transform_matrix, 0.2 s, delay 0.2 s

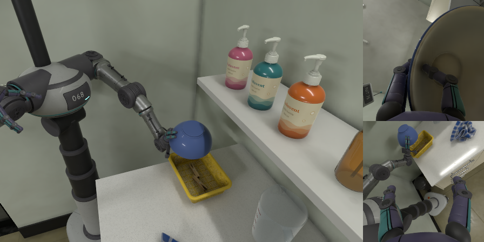R 203 -228 348, 58 46 -68, 27 -89 -37, 83, tips 0 -50 96, 8 49 97, -8 49 97. L 487 23 194, 52 -45 72, 81 54 -24, 0, tips 0 4 91, 8 -5 97, -8 -3 97. Camera 726 -501 658, -32 75 -58, 91 41 3
right matrix: 0.771 0.270 0.577 0.203 -0.030 -0.890 0.456 -0.228 0.636 -0.368 -0.678 0.348; gripper: 0.083; thumb: 0.000 -0.050 0.096; index: 0.008 0.049 0.097; middle: -0.008 0.049 0.097
left matrix: 0.278 0.808 0.520 0.487 -0.713 0.536 -0.452 0.023 -0.644 -0.245 0.725 0.194; gripper: 0.000; thumb: 0.000 0.004 0.091; index: 0.008 -0.005 0.097; middle: -0.008 -0.003 0.097

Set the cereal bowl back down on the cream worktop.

right matrix: 0.771 0.270 0.577 0.203 -0.029 -0.890 0.455 -0.228 0.636 -0.368 -0.678 0.349
left matrix: 0.062 0.817 0.573 0.488 -0.809 0.377 -0.451 0.032 -0.584 -0.436 0.685 0.208; thumb: 0.000 -0.014 0.080; index: 0.008 0.017 0.082; middle: -0.008 0.018 0.082
